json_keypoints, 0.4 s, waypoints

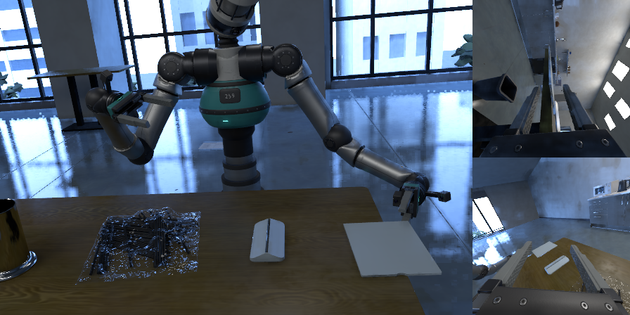R 401 -137 302, 49 86 -10, 80 -49 -35, 80. L 420 446 3, 92 -39 -1, 1 0 100, 48. Camera 1384 190 514, -94 -14 -32, -11 99 -9
{"right": {"points": [341.9, -240.7, 313.0, 361.3, -112.3, 319.1, 440.9, -161.6, 284.0]}, "left": {"points": [309.4, 492.6, 3.9, 419.9, 445.4, 37.4, 419.6, 445.6, -30.9]}}

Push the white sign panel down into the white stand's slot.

{"right": {"points": [341.8, -240.8, 313.0, 361.2, -112.4, 319.1, 440.8, -161.7, 284.0]}, "left": {"points": [356.1, 472.5, 5.9, 467.0, 426.4, 19.1, 466.7, 426.3, -9.2]}}
